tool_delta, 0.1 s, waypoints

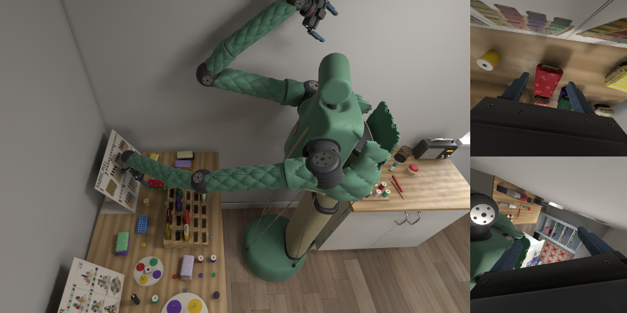R 461 497 1211, 84 52 16, 34 -74 58, 110. L -380 1397 965, 38 92 -2, 3 0 100, 76. Base. Camera 1462, 8 76 65, 99 -10 0

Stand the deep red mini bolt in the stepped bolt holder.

R500500500500500500500 L508500518501501501500 B500500500
